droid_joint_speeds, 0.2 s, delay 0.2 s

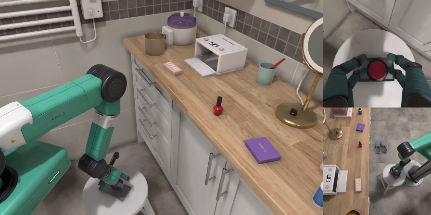R joints -70 84 124 -7 -56 83, 169 381 508, 6 46 -89, 99 -12 0, 46, tips 18 -31 147, 18 31 147, -18 32 147, -18 -32 146. Torso joints 722. Camera 578 -205 1423, -27 75 -60, 94 33 0

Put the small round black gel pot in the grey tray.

[0.00, 0.10, -0.08, 0.00, -0.02, 0.00, 0.63, 0.000, 0.000, 0.000, 0.000, 0.000, 0.000, 0.000, 0.000, 0.000, 0.000, 0.000, 0.000, 0.000]
